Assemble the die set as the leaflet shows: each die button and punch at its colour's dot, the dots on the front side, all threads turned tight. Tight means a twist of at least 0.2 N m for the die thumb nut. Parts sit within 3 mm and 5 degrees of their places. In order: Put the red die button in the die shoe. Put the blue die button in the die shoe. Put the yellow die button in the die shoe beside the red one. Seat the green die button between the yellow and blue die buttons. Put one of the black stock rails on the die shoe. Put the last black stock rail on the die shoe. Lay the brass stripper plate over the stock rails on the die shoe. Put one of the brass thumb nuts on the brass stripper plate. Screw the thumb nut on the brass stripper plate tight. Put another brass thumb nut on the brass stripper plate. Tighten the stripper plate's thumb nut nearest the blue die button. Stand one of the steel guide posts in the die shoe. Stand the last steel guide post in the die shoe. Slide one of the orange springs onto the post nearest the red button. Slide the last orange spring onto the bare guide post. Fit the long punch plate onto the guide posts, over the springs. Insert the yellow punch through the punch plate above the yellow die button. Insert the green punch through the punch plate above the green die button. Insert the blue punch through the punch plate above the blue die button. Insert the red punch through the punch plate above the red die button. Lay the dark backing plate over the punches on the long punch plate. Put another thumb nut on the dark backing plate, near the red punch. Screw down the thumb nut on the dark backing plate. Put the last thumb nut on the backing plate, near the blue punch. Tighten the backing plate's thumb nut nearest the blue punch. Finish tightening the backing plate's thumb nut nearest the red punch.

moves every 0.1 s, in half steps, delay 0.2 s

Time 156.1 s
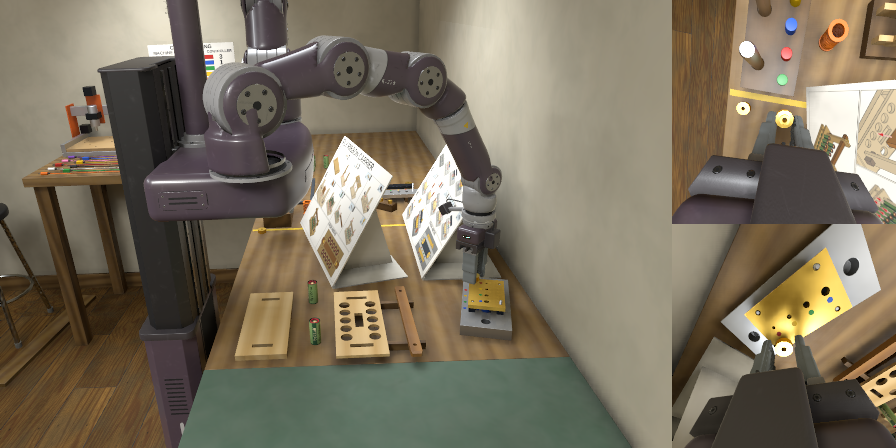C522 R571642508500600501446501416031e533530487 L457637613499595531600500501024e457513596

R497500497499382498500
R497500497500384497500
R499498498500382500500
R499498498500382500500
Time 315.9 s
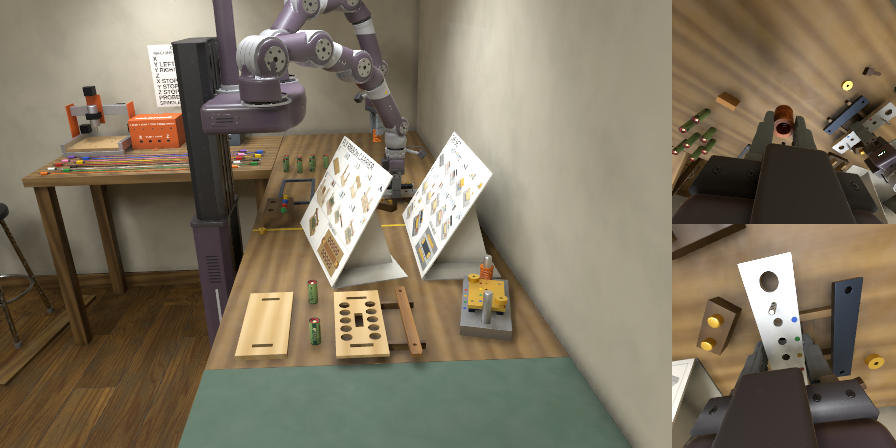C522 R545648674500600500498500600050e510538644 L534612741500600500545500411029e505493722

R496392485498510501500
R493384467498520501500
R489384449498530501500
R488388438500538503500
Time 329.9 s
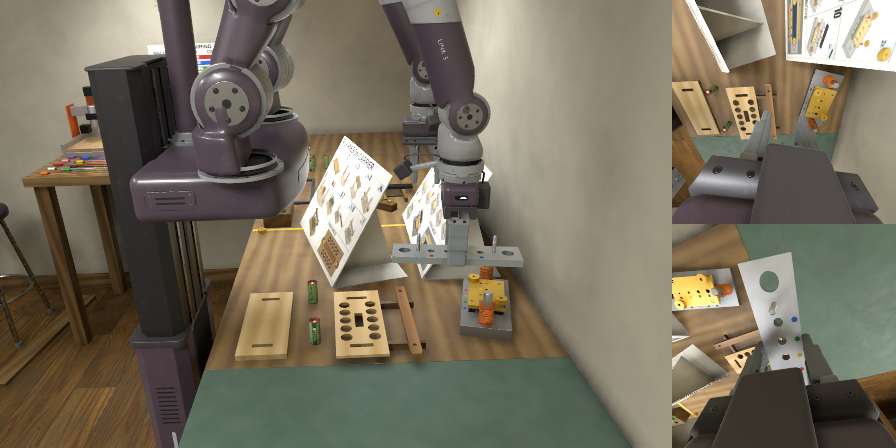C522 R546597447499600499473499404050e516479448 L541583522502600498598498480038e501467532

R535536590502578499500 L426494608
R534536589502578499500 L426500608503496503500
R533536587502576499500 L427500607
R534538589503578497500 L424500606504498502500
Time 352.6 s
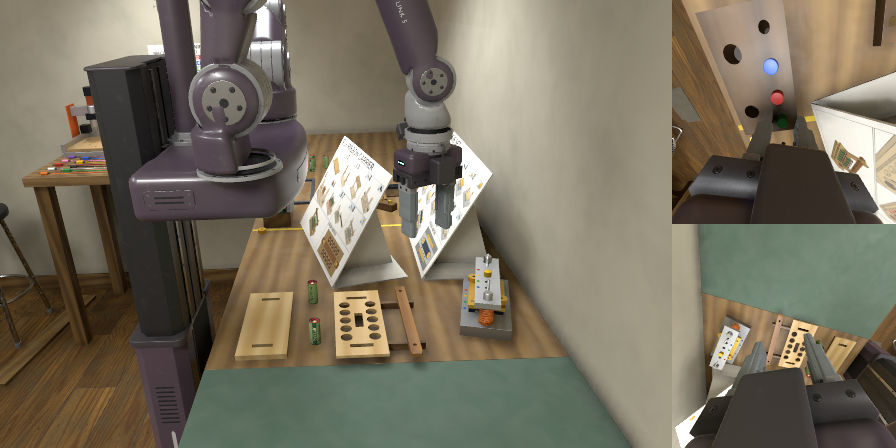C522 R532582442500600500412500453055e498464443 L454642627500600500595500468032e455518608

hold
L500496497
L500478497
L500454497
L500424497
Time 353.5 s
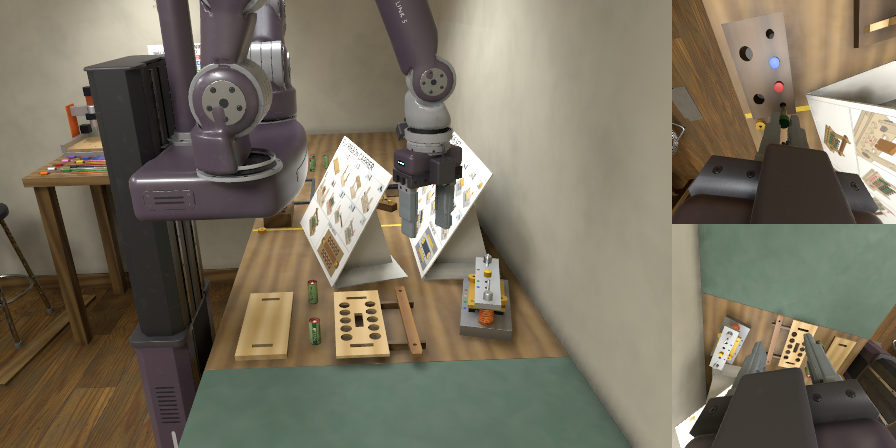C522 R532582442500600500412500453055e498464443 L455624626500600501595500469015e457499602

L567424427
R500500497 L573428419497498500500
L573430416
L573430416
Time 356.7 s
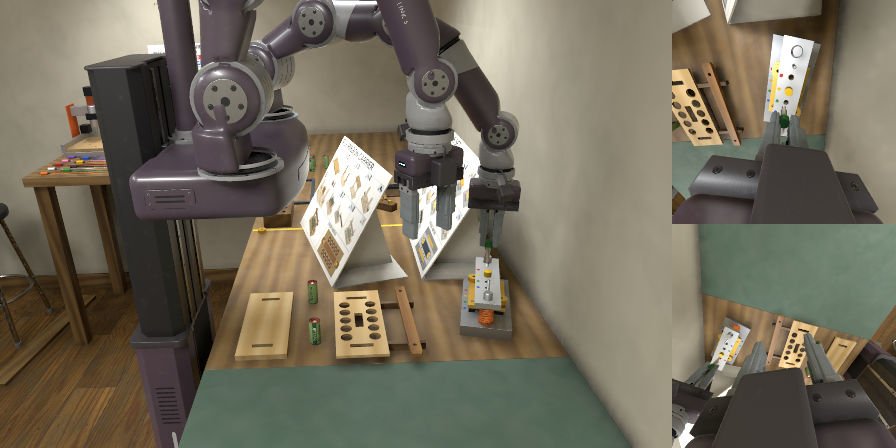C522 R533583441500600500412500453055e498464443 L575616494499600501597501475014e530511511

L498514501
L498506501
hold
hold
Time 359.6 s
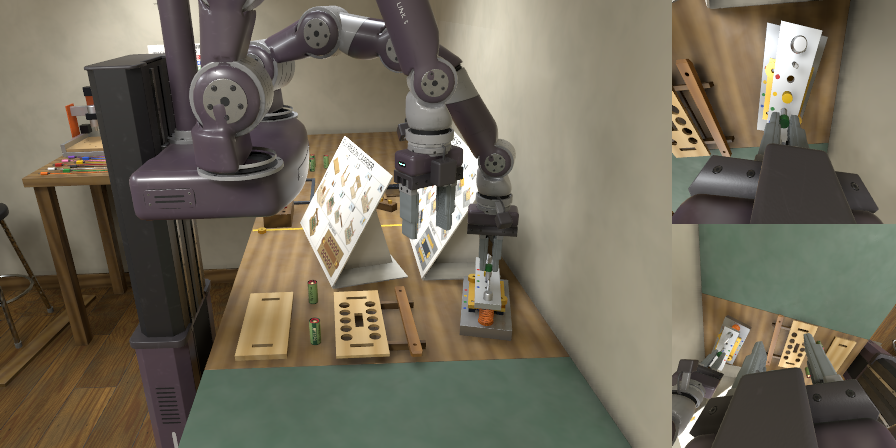C522 R533583441500600500412500453055e498464443 L575627493501600499597499476014e531518510

L497510500
L498508501
L498508501
L498510501
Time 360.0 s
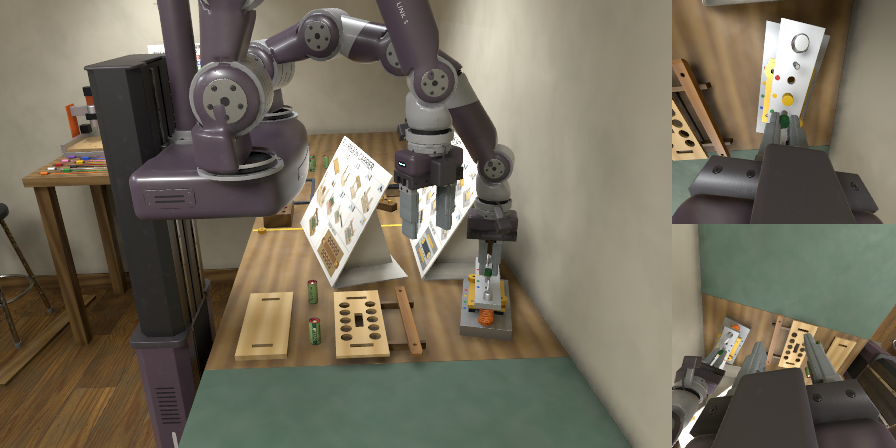C522 R533583441500600500412500453055e498464443 L575629493501600499597499476014e531520510

L497510503
L498508504
L498508504
L500508503
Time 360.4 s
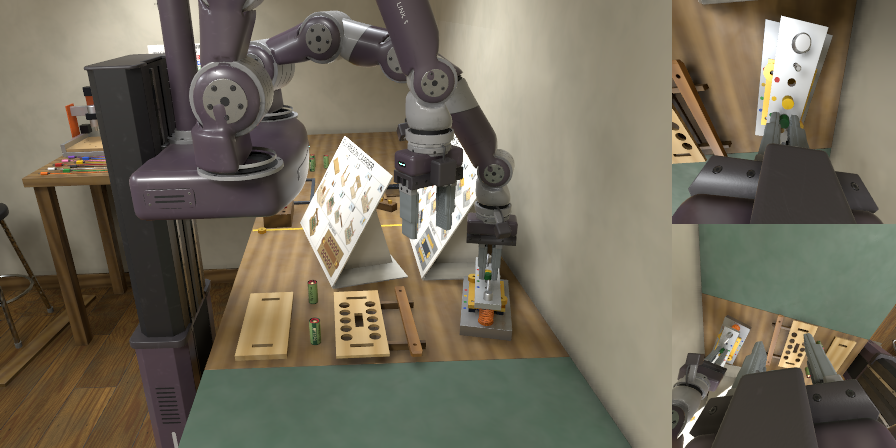C522 R533583441500600500412500453055e498464443 L575631493501600499597498476014e531522510

L498508501
hold
hold
L498498501
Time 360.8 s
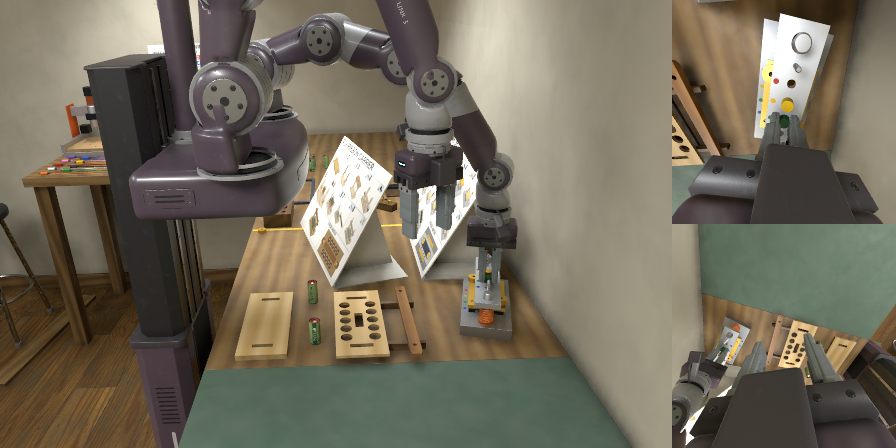C522 R532583441500600500412500453055e498464443 L575633493501600499597498476014e531524510

hold
hold
hold
L498498501500500500510
L498498501500500500507
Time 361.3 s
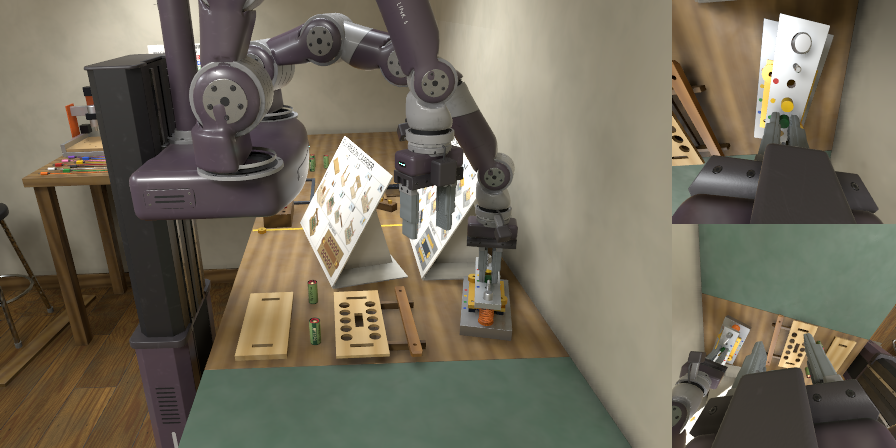C522 R533583441500600500412500453055e498464443 L575633493501600499597499476014e531524510

hold
hold
L497492503
L494474502
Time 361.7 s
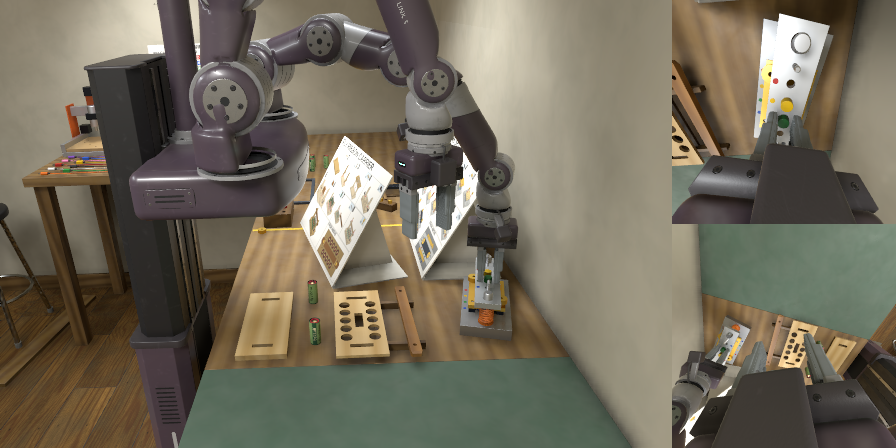C522 R533583441500600500412500453055e498464443 L575633493501600499597499476021e531524510

L491450508
L479426522
L466410541500500500503
L453406557
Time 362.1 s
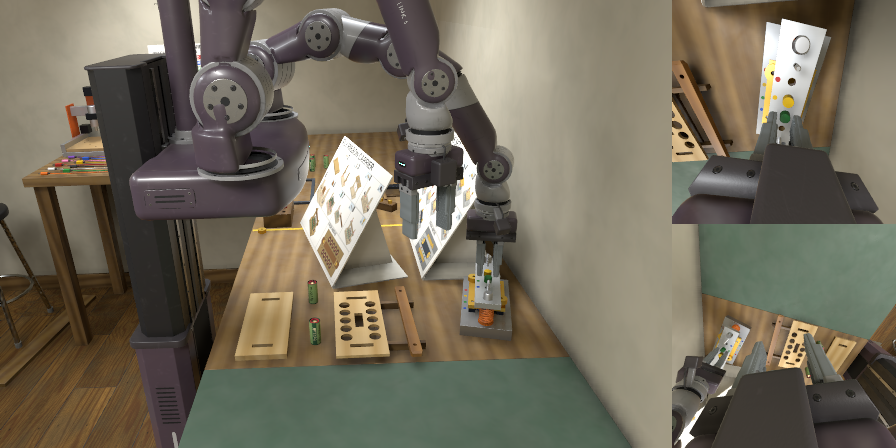C522 R533583441500600500412500453055e498464443 L574626494502600499597498476021e530513512

L442408571
L439412576
L437412578503500503500
L437412578
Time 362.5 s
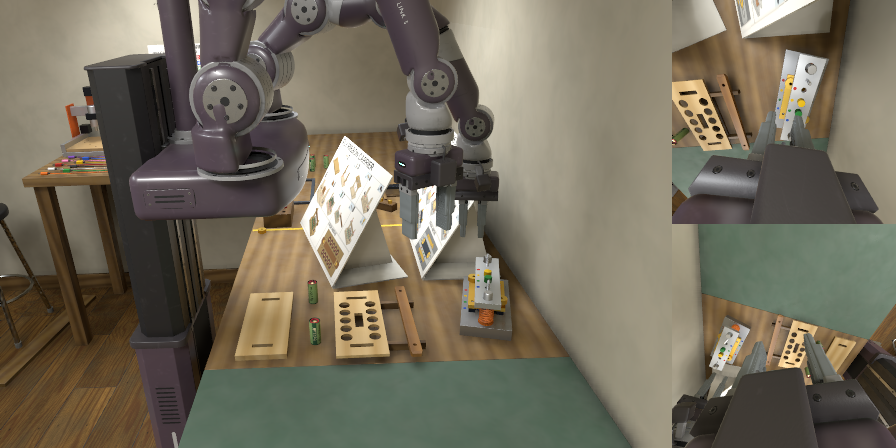C522 R532583441500600500412500453055e498464443 L564606507503600499597497476024e522490521

L436414579503500503505
L434420580
L431430586501500504504
L426456592
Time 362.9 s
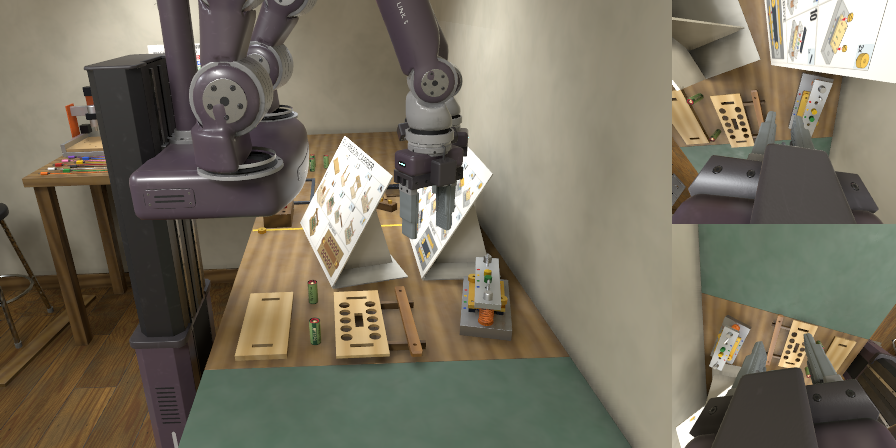C522 R533583441500600500412500453055e498464443 L551588523503600499597497476029e509472531

L421478599
L419492600
L416498603501500502505
L415500601
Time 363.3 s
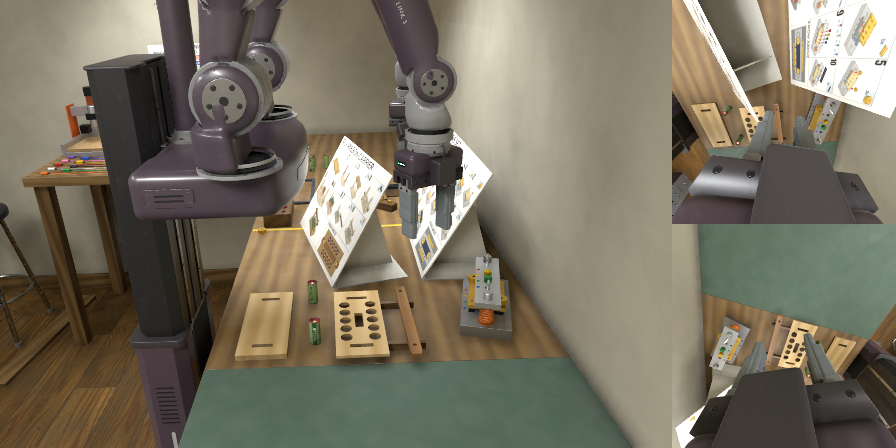C522 R533583441500600500412500453055e498464443 L535580543502600499597498476032e497464543

L415500601
L416500603504500502500
L416502603
L416502603
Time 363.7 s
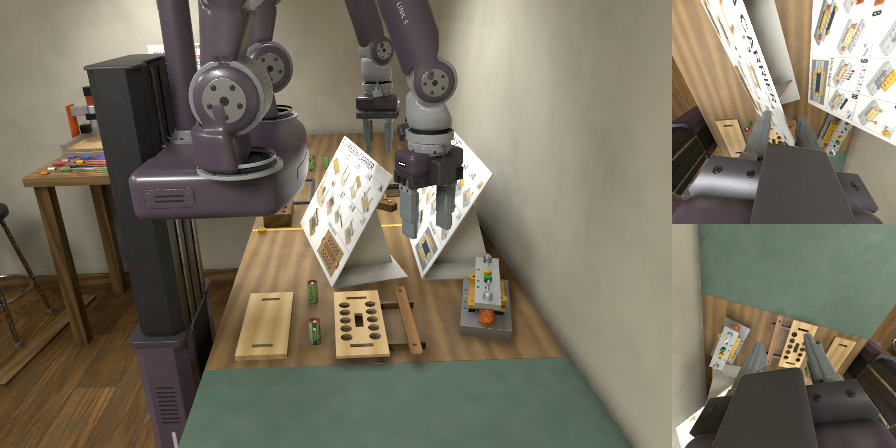C522 R533583442500600500412500453055e498464443 L520581562502600498597497476037e490462551

L416504603
L415514601
L418528599
L423548592
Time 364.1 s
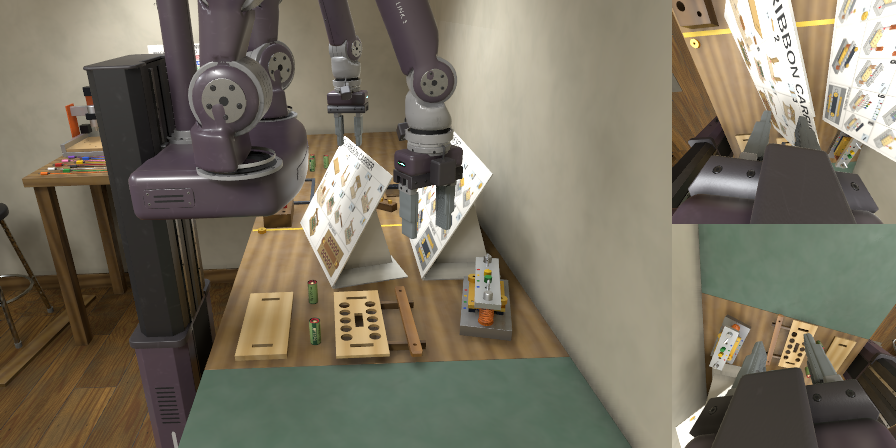C522 R532583442500600500412500453055e498464443 L501582587502600499597497476037e479463565

L428564588
L429574584
L431576583
L431576583
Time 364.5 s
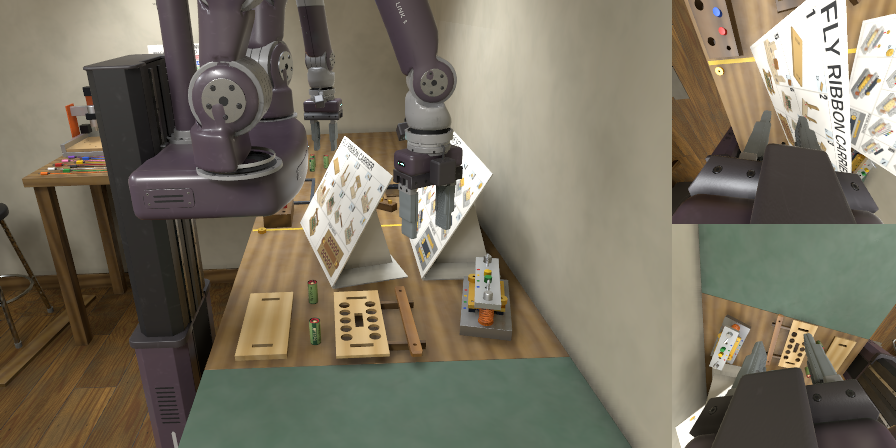C522 R532583442500600500412500453055e498464443 L485593606502600499597498476037e474474584

L434574580
L434580577
L436582573
L439584571
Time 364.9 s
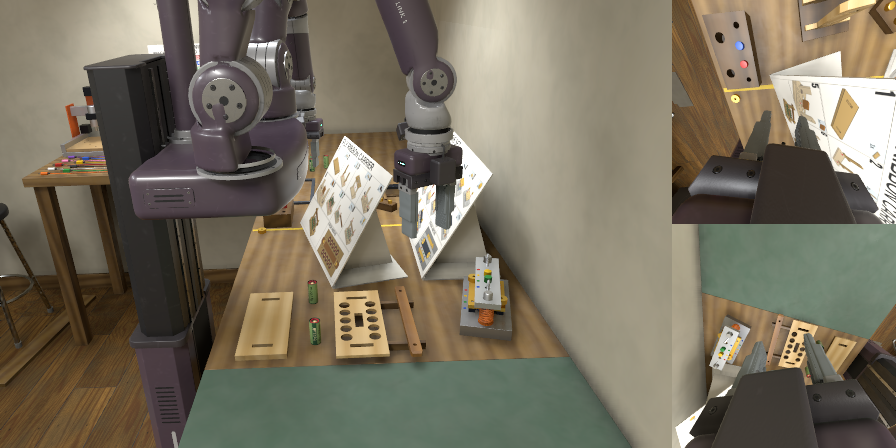C522 R532583442500600500412500453055e498464443 L471609624502600499597498476037e466491600

L445582566
L454572554
L465556542
L474538529
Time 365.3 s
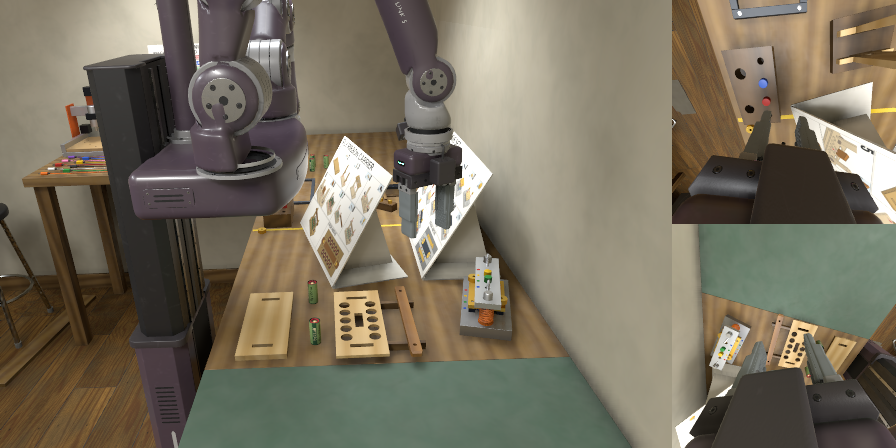C522 R532582442500600500412500453055e498464443 L459627639501600499597498476037e458510609

L482524520
L489516512
L494508505
L497502503
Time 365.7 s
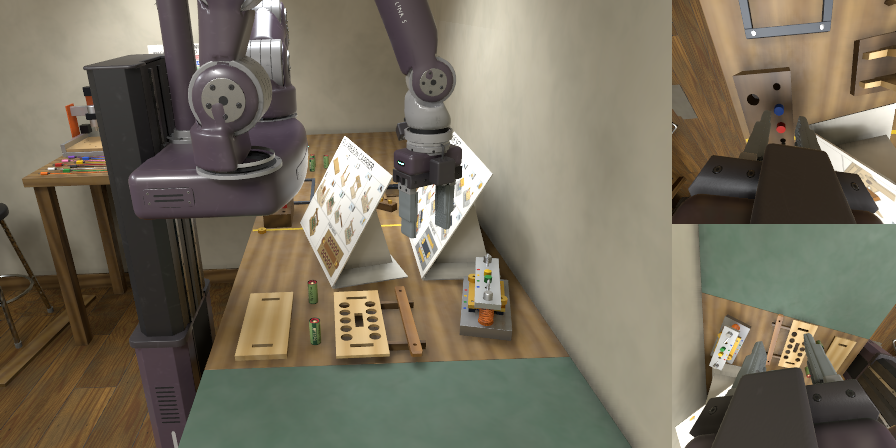C522 R532583442500600500412500453055e498464443 L455635645501600499597499476037e456518612

hold
hold
hold
hold
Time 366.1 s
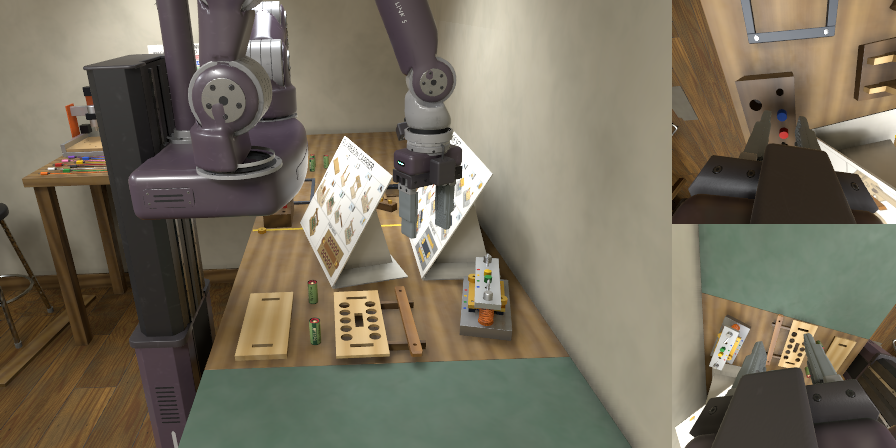C522 R532583442500600500412500453055e498464443 L454636645501600500597499476037e456518612

L500498497
L501498494
L502498493
L502498496
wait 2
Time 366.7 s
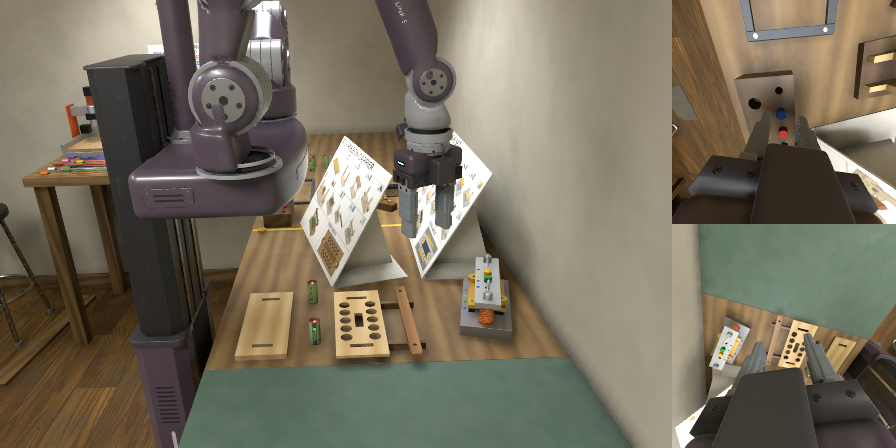C522 R532583442500600500412500453055e498464443 L454636645501600500597499476037e456518612

L496510498500510500495
L493522495501516502500
L495524497501512502500
L499518498
L500512497
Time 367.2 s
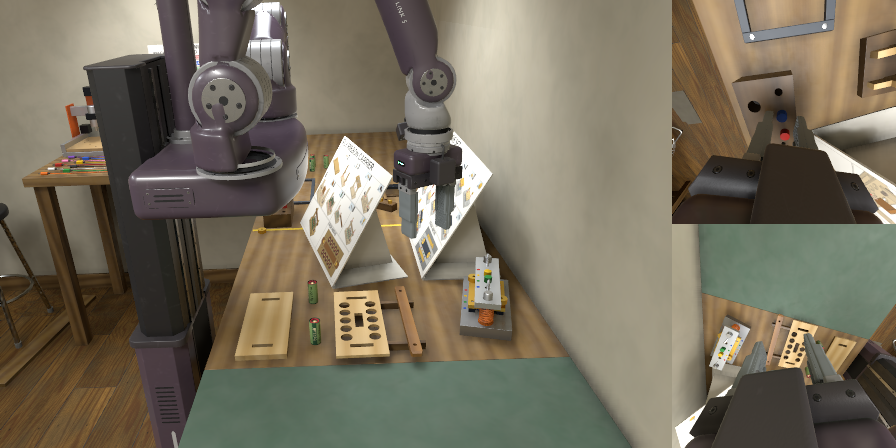C522 R532583442500600500412500453055e498464443 L454639644500600500595500469032e456521612

L500504497500500500476
L499500498
hold
hold
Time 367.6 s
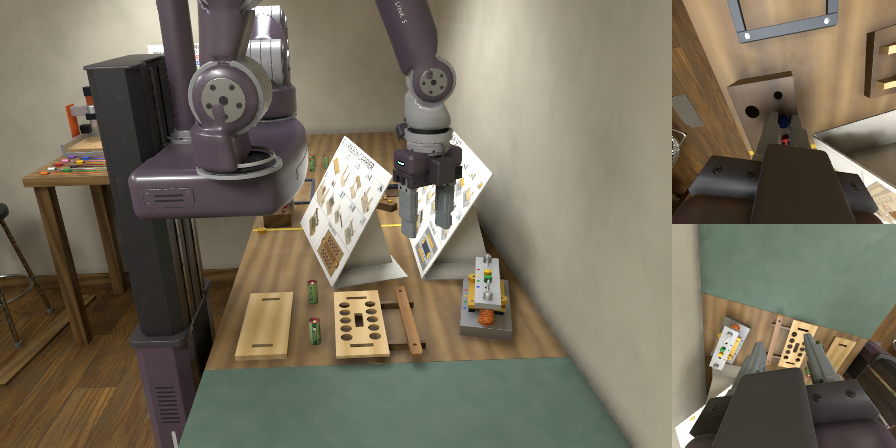C522 R532583442500600500412500453055e498464443 L454641645500600500595500468015e456523612

L499496498
L499480498
L500458497
L502428496
L503406495
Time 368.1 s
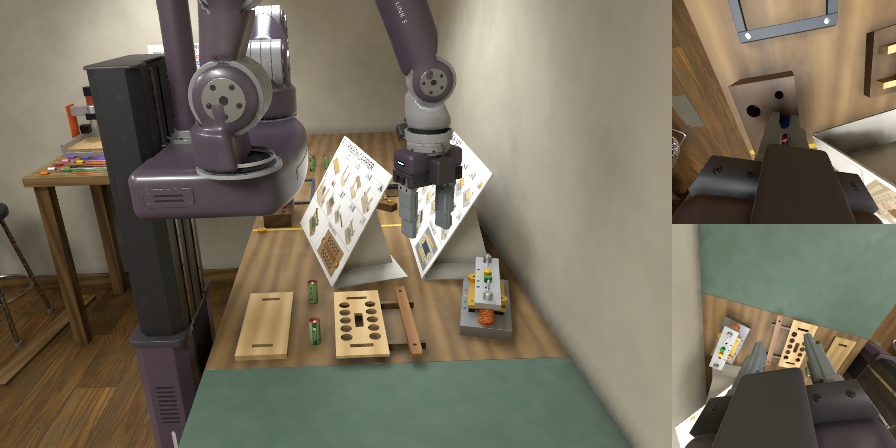C522 R532582442500600500412500453055e498464443 L453639645500600500595500468015e456519612

L513402481
L526410463
L544420440
L559426423
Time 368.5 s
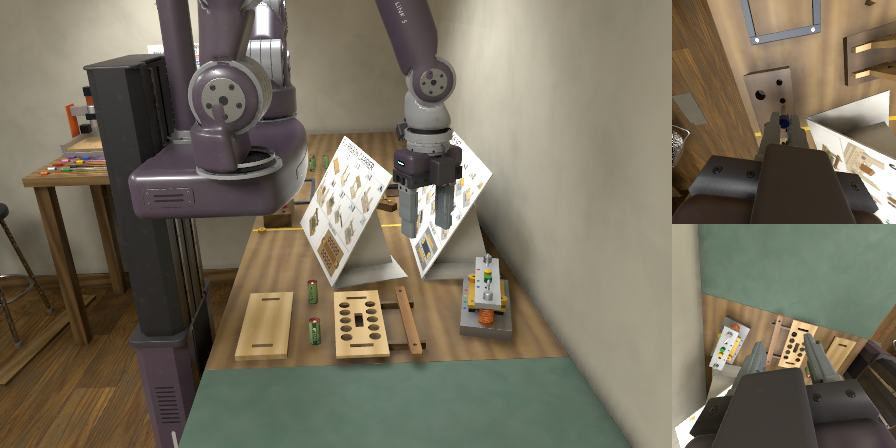C522 R532583442500600500412500453055e498464443 L456620642500600501595500468015e458501606

L564432414497498500500
L566434410
L566434410
L565432413
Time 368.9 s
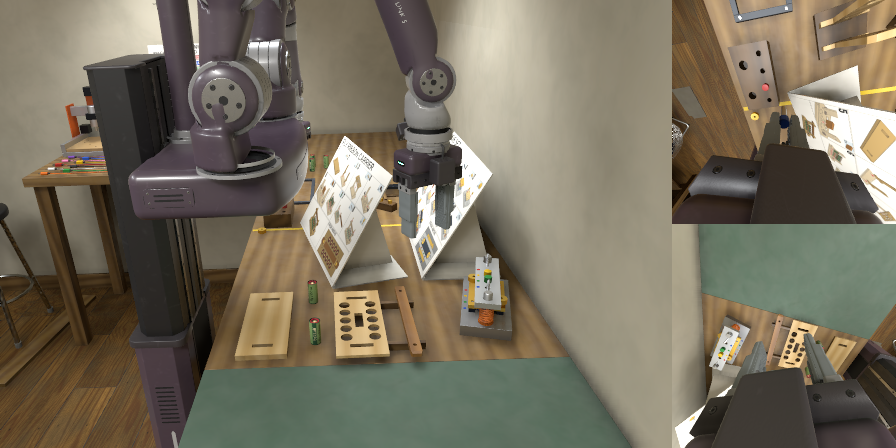C522 R532583442500600499412500453055e498464443 L468605626499600501595501469015e467483595

L564434411
L566434410497498500500
L566434410
L567432411
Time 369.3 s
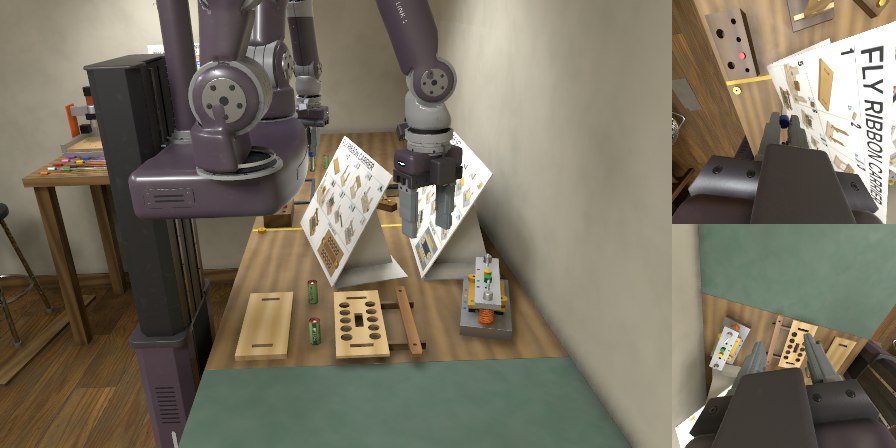C522 R532583442500600499412500453055e498464443 L482592608499600501595501469015e474470578

L567434411
L567438408497498497500
Re498500501 L567450406e505466434
Re498500501 L570462403e512474449
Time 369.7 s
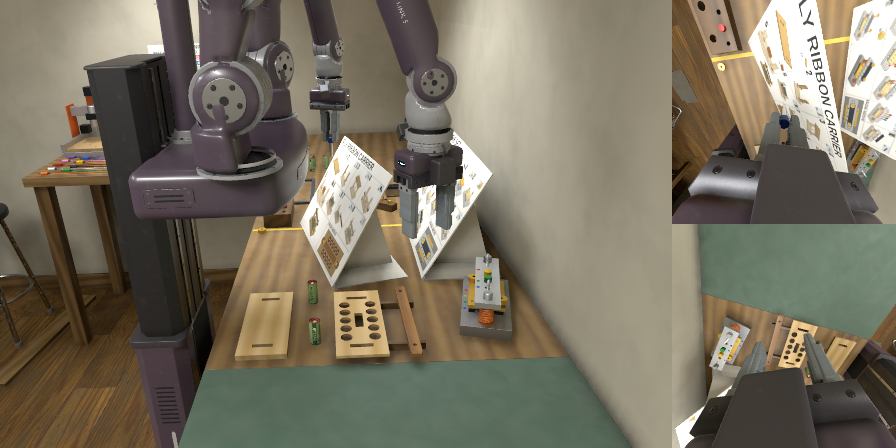C522 R533583442500600500412500453055e498464443 L496578589499600501596502470015e476459558

L576476401
L577488398496498498500
L577494395
L578496397
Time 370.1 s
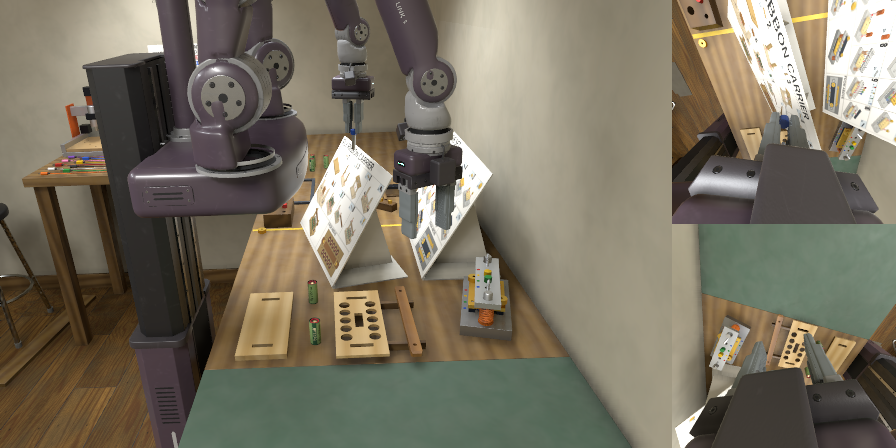C522 R532583442500600500412500453055e498465443 L512571569499600502596501471015e480456548

L577498398
L575498396496498498500
L575504396
L574512398
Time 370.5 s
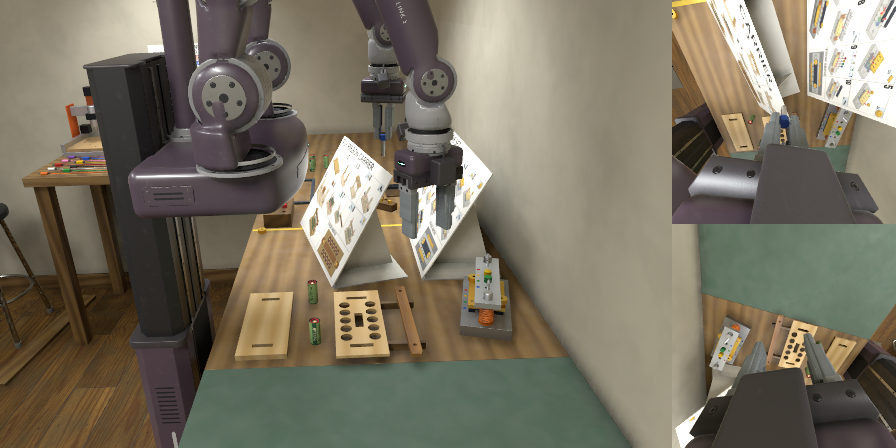C522 R533583442500600500412500453055e498465443 L528570547499600501596501472015e489458540

L572532402
L567552408499498498500
L564562411
L562568412
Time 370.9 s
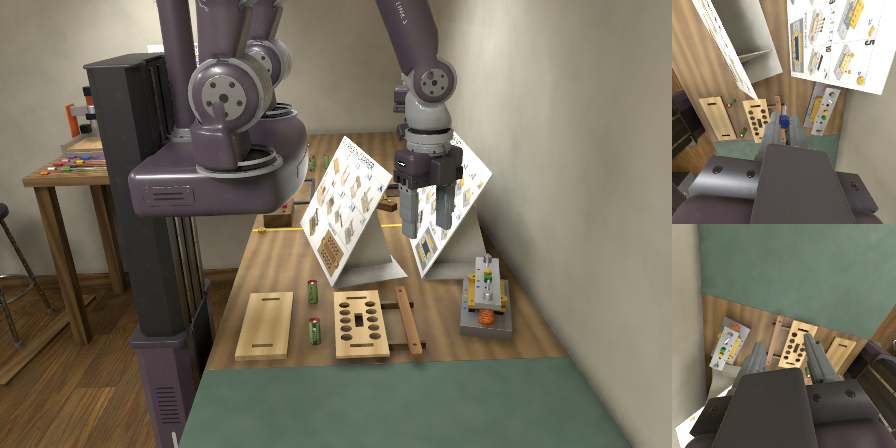C522 R533583441500600500412500453055e498464443 L544575526499600501596501473014e504466531

L562568415
L562570415497498497500
L562570415
L559570418
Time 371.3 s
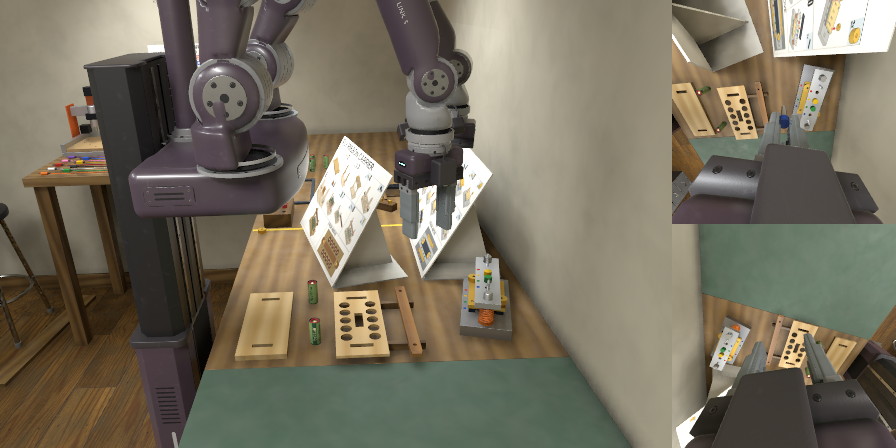C522 R533583441500600500412500453055e498464443 L556588510499600501597502474015e515477522

L554574424
L544576438
L528576459
L513572481
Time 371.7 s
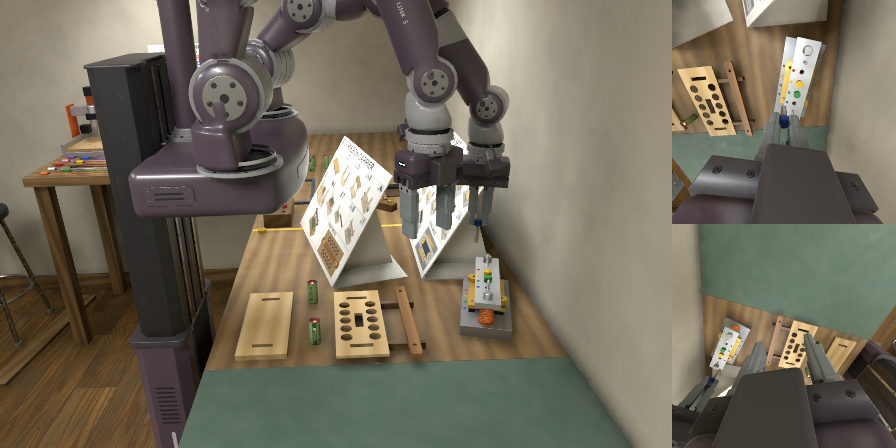C522 R533583441500600500412500453055e498464443 L570605491499600501597502475015e526502509

L503556495
L499538498
L497522500
L498514501
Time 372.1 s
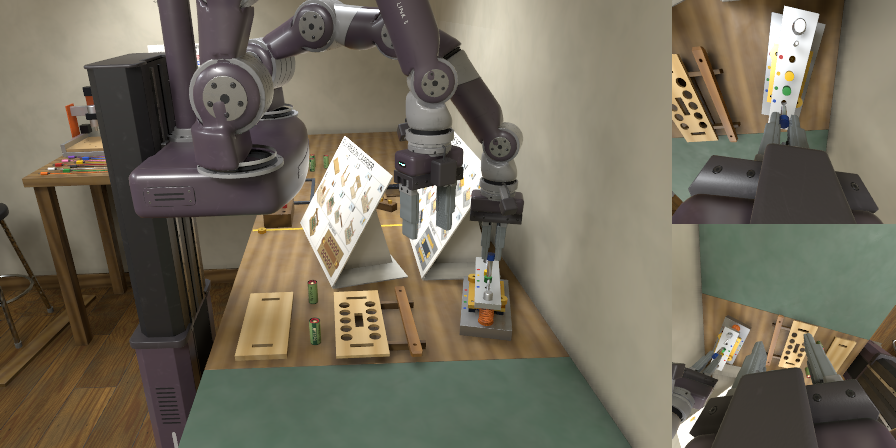C522 R533583441500600500412500453055e498464443 L574619487500600500597500475014e529513507

L498506501500498500500
hold
hold
hold
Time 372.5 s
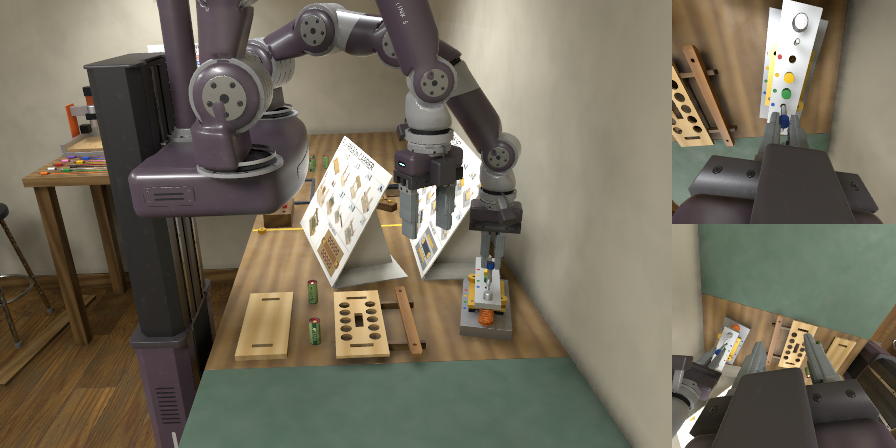C522 R533583441500600500412500453055e498464443 L574621487500600500597500475015e529515507

hold
L497498503
L497498505
hold
L497496503
hold
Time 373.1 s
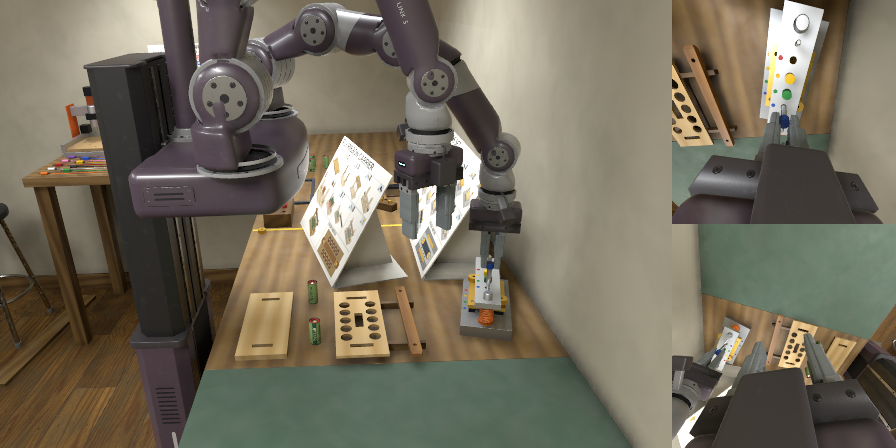C522 R533583441500600500412500453055e498464443 L574621488500600500597500476015e529515507

hold
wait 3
L497502500
L496506498499500498500
L496508498
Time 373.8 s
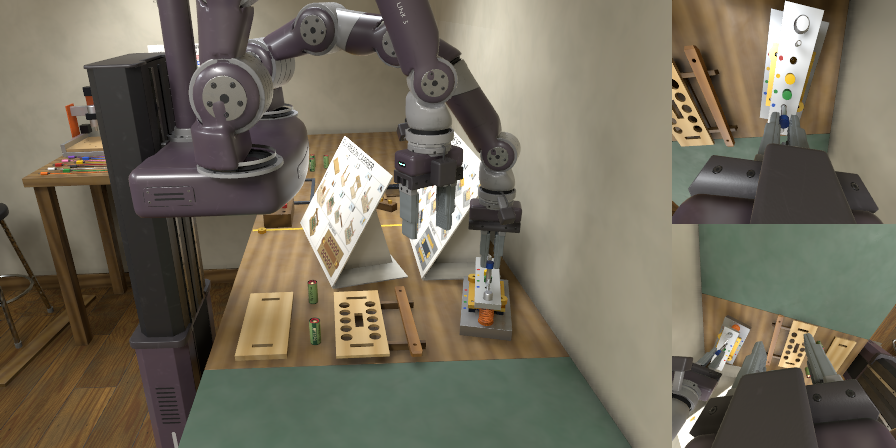C522 R533583441500600500412500453055e498464443 L573621488500600500597500476015e529515507

L497508500
L497508500499500498500
L498508501
L497510503
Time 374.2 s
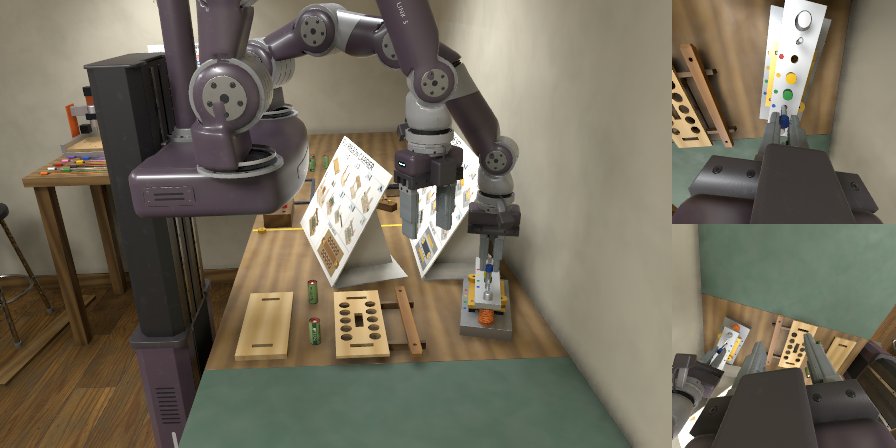C522 R533583441500600500412500453055e498464443 L573623487500600500597499476015e529516507

L497510503
L498510501
L498508501
L497508500
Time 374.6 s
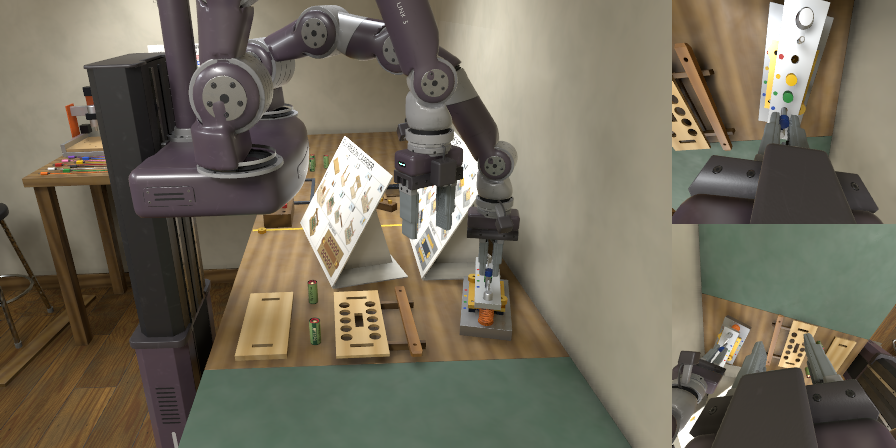C522 R533583441500600500412500453055e498464443 L573626487501600499597499476015e529518507

L497510500
L497510500
L497510500
L496510501
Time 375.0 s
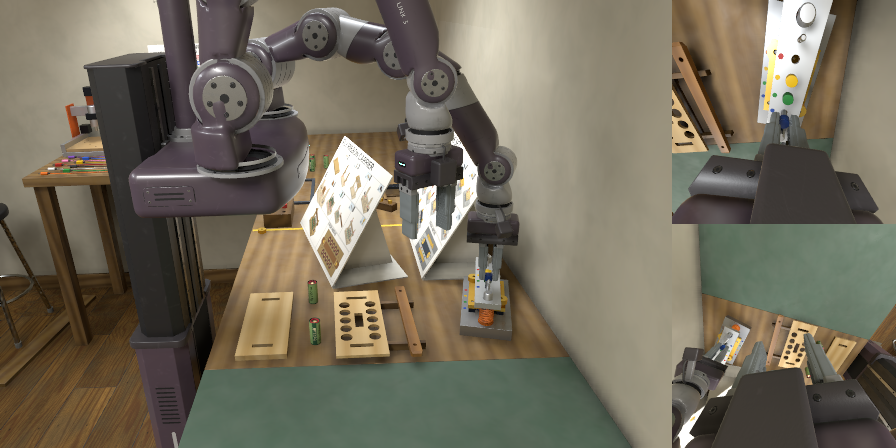C522 R533583441500600500412500453055e498464443 L573629487501600499597499476014e530521506

L497510503
L498508504
L498508504
L497508503
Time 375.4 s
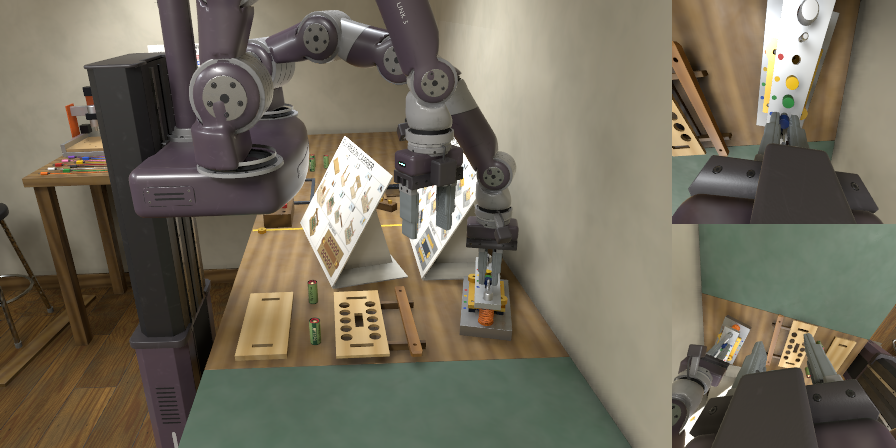C522 R533583441500600500412500453055e498464443 L573631487501600499597499476014e530523506

L497510503
hold
L496502501
hold
